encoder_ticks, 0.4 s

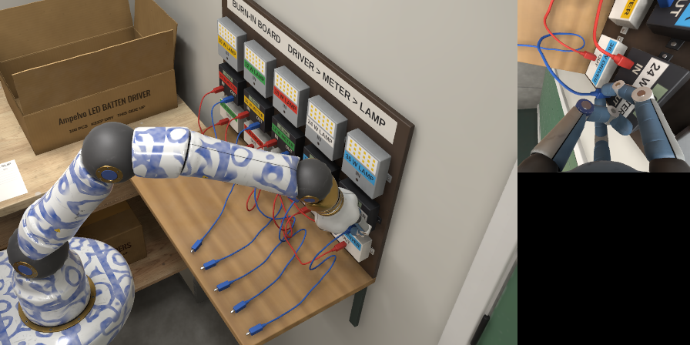R joints 44 29 15 81 18 47 -39, 617 -263 160, 53 7 -84, 85 -7 53, 18, tips 0 28 99, 11 -1 141, -11 0 142. Torso joints 526. Base. Camera 25 -831 1053, 40 61 -68, 85 -53 2
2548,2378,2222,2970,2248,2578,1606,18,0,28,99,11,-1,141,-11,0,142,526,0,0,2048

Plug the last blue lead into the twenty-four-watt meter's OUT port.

2512,2357,2202,3002,2201,2527,1628,3,0,28,99,-4,1,136,3,1,136,526,0,0,2048
